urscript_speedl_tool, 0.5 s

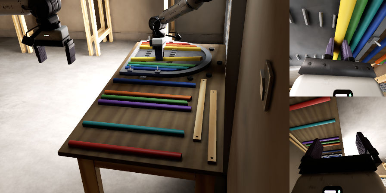R -309 371 910, 0 100 0, -97 0 24, 94. L 45 618 1463, 2 99 -16, -24 -15 -96, 21. Base. Camera 669, -3 50 86, 100 6 0

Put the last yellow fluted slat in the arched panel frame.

speedl(in_tool([0.000, 0.000, 0.000, 0.00, 0.00, 0.00]), a=5) # right
rq_move(0) # right
speedl(in_tool([-0.014, -0.001, 0.017, -0.01, -0.02, 0.00]), a=5) # left
rq_move(255) # left
set_base([0.000, 0.000, 0.000])
